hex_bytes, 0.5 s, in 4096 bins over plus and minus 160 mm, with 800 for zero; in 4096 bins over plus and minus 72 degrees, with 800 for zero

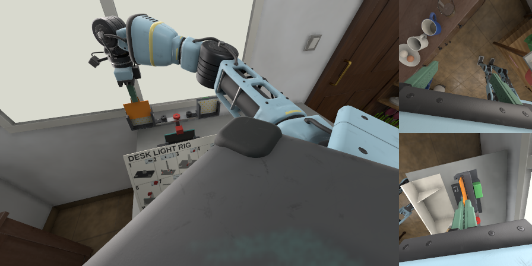R -248 275 489, -1 100 1, -29 -1 96, 1. L -560 226 -228, 0 100 0, 66 0 75, 110. Base. Head -49 43. Camera 1441, 0 68 73, 100 0 0

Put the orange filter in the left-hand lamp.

8047FC9EC800800800FF7800800800800800800000800800800800800
